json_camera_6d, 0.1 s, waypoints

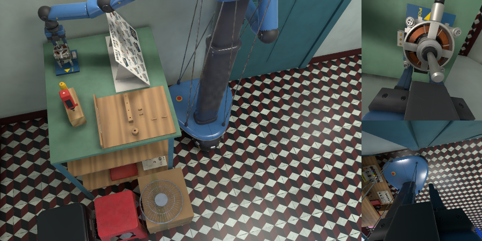R 336 -584 1807, -4 46 89, 96 -23 16, 37. L -674 -426 1617, -4 45 89, -96 22 -15, 44. Base. Camera 1356, 4 -46 -89
{"right": {"position": [0.336, -0.584, 1.807], "rotation": [-0.281, -0.860, 0.427, 0.959, -0.232, 0.165], "gripper": 0.037}, "left": {"position": [-0.674, -0.426, 1.617], "rotation": [0.264, 0.864, -0.429, -0.964, 0.219, -0.152], "gripper": 0.044}, "base": [0.000, 0.000, 0.000]}

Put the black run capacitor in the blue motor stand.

{"right": {"position": [0.336, -0.585, 1.806], "rotation": [-0.281, -0.860, 0.426, 0.959, -0.232, 0.165], "gripper": 0.036}, "left": {"position": [-0.672, -0.448, 1.574], "rotation": [0.249, 0.865, -0.435, -0.968, 0.205, -0.147], "gripper": 0.044}, "base": [0.000, 0.000, 0.001]}
